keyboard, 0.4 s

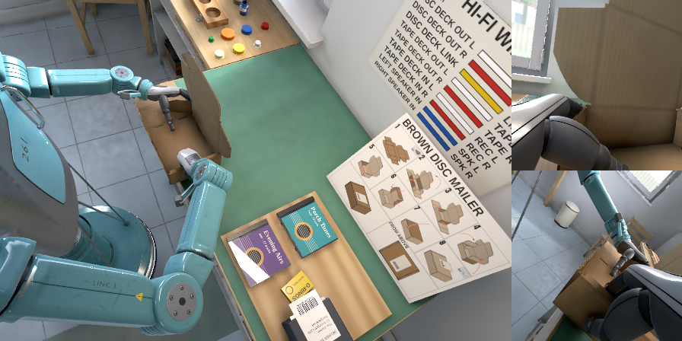R -70 848 395, -3 100 7, -48 -8 87, 3, tips 15 41 122, 19 59 124, 4 59 124. L -94 859 592, 60 51 -61, -80 35 -49, 96, tips 31 7 123, 21 -106 124, 4 -107 126. Base. Camera 1660, 13 89 44, 99 -14 0

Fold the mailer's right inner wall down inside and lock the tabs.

R> d1 r1 i3 l4 x3 thumb -1 -8 4 index 0 5 2 middle 0 3 1 L> d1 r2 thumb 0 3 -1
